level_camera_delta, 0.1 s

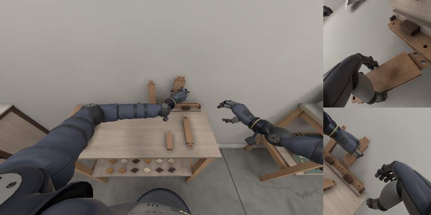R 326 447 374, -28 76 58, -33 -65 69, 57, tips 15 11 125, 21 83 126, 4 83 125, -12 84 122, -28 86 109. L 107 441 559, -3 7 100, -100 -4 -2, 58, tips 14 -10 124, 24 -83 126, 6 -83 125, -10 -43 56, -22 -42 51. Base. Head 12 47. Camera 617, 0 73 68, 100 0 0

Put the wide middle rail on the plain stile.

R500500500500500500501t500500500i500500500m500501500r500500500l500500500 L498502500500500497485t500483498i499508499m500509498r500500500l500500500 B500500500 E501500
